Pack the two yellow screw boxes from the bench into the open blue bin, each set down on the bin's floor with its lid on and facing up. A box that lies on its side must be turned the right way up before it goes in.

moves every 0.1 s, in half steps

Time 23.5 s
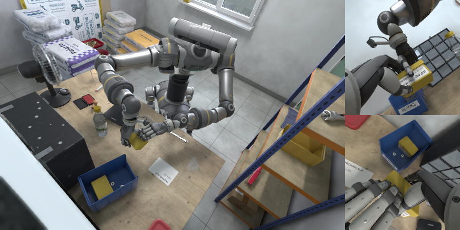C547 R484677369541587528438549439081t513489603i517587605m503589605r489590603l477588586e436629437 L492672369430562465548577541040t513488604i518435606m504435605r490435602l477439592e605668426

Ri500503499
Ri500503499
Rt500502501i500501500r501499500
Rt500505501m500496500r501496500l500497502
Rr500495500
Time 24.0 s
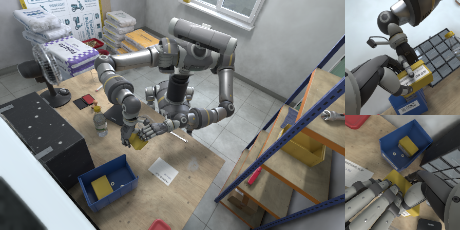C547 R484677369541587528438549439081t513491604i517588605m503588605r490589603l477587586e436629438 L492672369430562465548577541040t513488604i518435606m504435605r490435602l477439592e605668426

Rt500502501m500496500l500496502
Rt500499500m500496500r500496499l500496502
Rt500499500m500496500r500496500
Rm500495500r500496500
Rm500495500r500495500l500498501 Lt502475494i499513497
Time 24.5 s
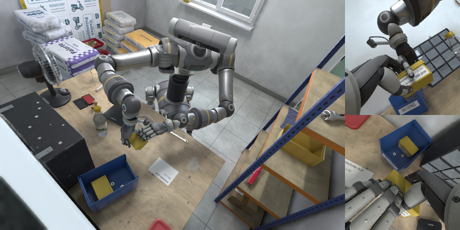C547 R484677369541587528438549439081t513492604i517588604m503581605r490582602l477582589e436629438 L492672369430562465548578541040t513488604i518435606m504435605r490435602l477439592e605668426

Rm500495500l500498501
Rm500495500r500496500l500497501
Rm500495500r500495500l500496502
Rm500495500r500495500l500501500
Rm500495500r500495500 Lr500503500
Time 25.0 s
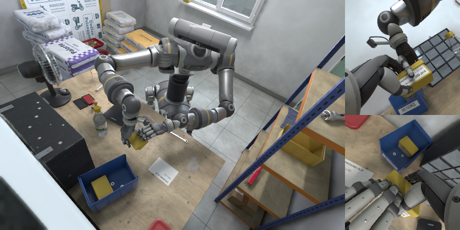C547 R484677369541587528438549439077t513491604i517588604m503574605r490575602l477578590e436629438 L492672369430562465548577541040t513488604i517435605m504435605r490435602l477439592e605668426

Rm500495500r500495500l500502499
Rm500495500r500495500
Rm500498500r500495500 Lr500504499
Rt500508502i500495501r500504500l500499501
Rt500515503i500492502m500498499l500498501
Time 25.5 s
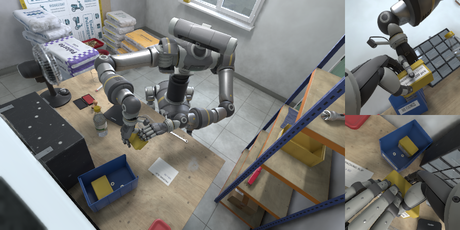C547 R484677369541587528438549439073t513492604i517587605m503570606r490569602l477579590e436629438 L492672369430562465548577541040t513488604i517435605m504435605r490435602l477439592e605668426

Rt500520503i500490503m500496499r500504500 Lr500503500
Rt500515502m500493499r500500499
Rt500512501i500494501m500491498r500498500l500497501
Rm500492499r500498500
Ri500493501
Ri500495501l501494502
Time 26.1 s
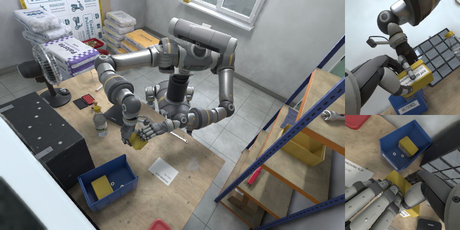C547 R484677369541587528438549439061t513501606i517580606m503570606r490571602l477578591e436629438 L492672369430562465548577541040t513488604i517435605m504435605r490435602l477439592e605668426

Lr500504499
hold
Rt498511501r500501500l500498501
hold
Li500513497
R500500500500500497500
